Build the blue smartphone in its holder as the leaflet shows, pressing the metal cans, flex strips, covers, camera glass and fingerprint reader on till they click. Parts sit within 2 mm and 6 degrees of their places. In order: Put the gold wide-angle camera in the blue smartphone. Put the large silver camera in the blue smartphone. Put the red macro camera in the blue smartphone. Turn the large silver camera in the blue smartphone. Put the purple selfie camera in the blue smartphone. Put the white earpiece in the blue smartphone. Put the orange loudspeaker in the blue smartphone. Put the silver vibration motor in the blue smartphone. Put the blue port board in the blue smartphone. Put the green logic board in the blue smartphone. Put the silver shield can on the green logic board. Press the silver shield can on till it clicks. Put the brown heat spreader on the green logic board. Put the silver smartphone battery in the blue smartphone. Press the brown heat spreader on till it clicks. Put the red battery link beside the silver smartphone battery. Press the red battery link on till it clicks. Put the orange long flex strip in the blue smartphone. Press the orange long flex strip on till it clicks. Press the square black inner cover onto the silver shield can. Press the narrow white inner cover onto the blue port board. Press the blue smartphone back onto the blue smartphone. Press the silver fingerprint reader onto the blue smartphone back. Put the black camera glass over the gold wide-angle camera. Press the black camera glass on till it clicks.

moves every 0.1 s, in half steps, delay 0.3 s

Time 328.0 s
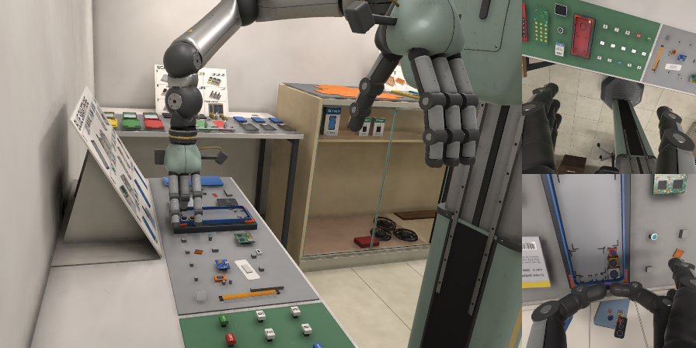C518 R464595474502600492530492405003t500488629i523583642m500509631r477587641e488484536 L542524371501600500456501590126t500576645i523426647m500426647r477426647e599424331

hold
hold
hold
hold
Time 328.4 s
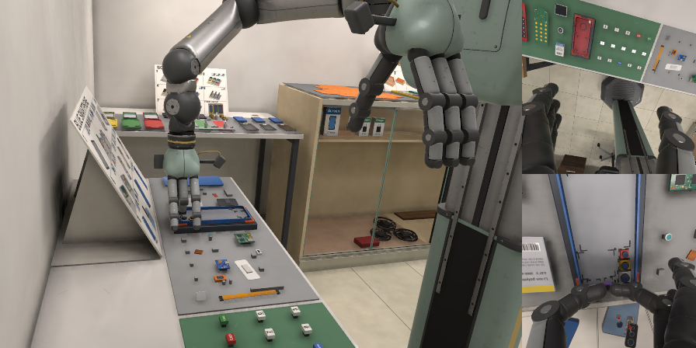C518 R463598476502600492530492405003t500488629i523583642m500509631r477587641e489485537 L542524371501600500456501590126t500576645i523426647m500426647r477426647e599424331

hold
hold
R503498497
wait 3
R502502501499502504500
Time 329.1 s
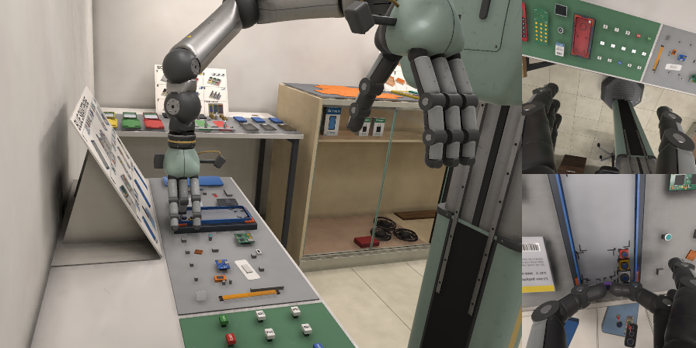C518 R463598476502600492530492405003t500488629i523583642m500509631r477587641e489485537 L542524371501600500456501590126t500576645i523426647m500426647r477426647e599424331

R502506501498502507500
R502508501
R500506500
R502502500
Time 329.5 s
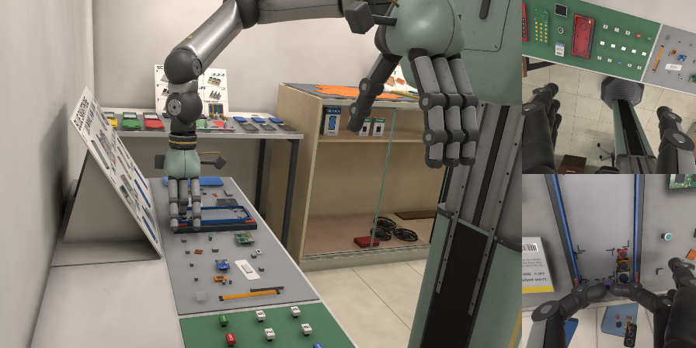C518 R463598476500600492529492405003t500488629i523583642m500509631r477587641e489486537 L542524371501600500456501590126t500576645i523426647m500426647r477426647e599424331

hold
hold
hold
hold
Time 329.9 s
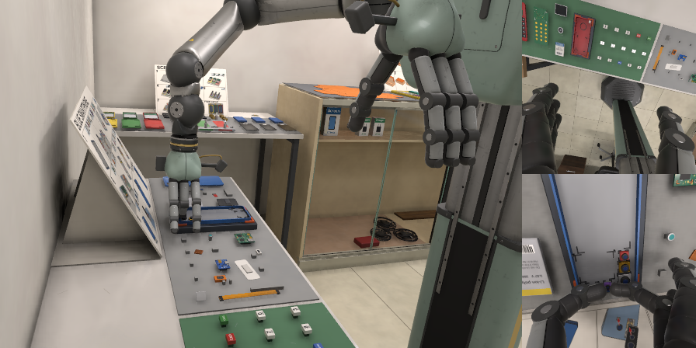C518 R463600476499600491529492405003t500488629i523583642m500509631r477587641e489486538 L542524371501600500456501590126t500576645i523426647m500426647r477426647e599424331

Rt500503498m500496498r500503498
Rt500501499m500499499r500501499
Rt500499500m500501500r500501500
hold
Rt500498500m500501500
Rm500502500
Rt500497500i500501499m500504500
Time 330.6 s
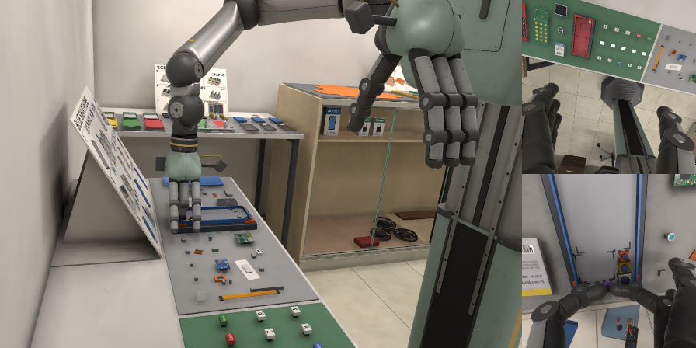C518 R463600476499600491529492405003t500488629i523583642m500509631r477586642e489486538 L542524371501600500456501590126t500576645i523426647m500426647r477426647e599424331

Rt500497500
Rm500504501r500501500
Rt500497501i500501500
hold
hold
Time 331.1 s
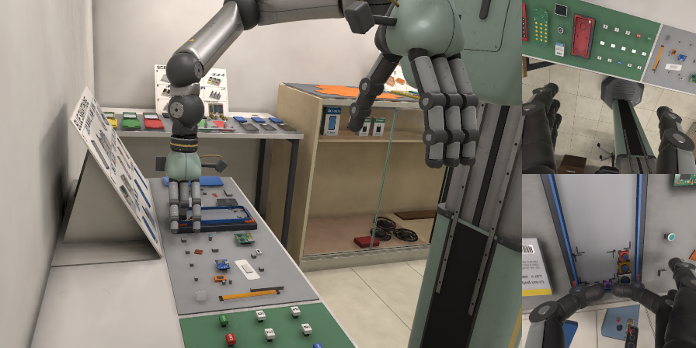C518 R463600476499600491529492405007t500486629i523583642m500511630r477587641e489486538 L542524371501600500456501590126t500576645i523426647m500426647r477426647e599424331

R502494500
R502488500
R502488500t500501500
R502490500t500502500i500507496m500499500r500507495
